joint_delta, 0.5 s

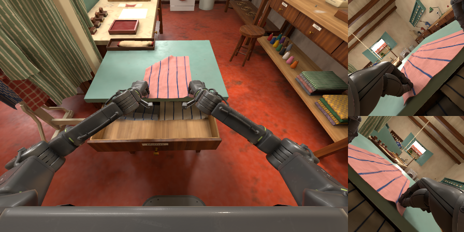R joints 39 31 -54 106 0 -61 56, 600 -83 813, 45 6 -89, 88 13 45, 0, tips 13 40 105, 21 41 105, 5 40 106, -9 36 47, -18 35 43. L joints 38 39 -53 108 4 -56 56, 601 132 812, 45 -6 -89, -88 13 -45, 0, tips 12 -38 103, 20 -39 105, 4 -40 106, -8 -36 47, -19 -35 43. Torso joints 625. Base. Head 0 54. Camera 126 0 1285, 58 0 -82, 0 -100 0

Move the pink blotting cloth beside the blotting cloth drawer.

R473492503540454437527500t501511496i497493497m500493496r500500500l500500500 L469492508546449430534500t501493497i498505498m501505498r500500500l500500500 B500500500 E501500
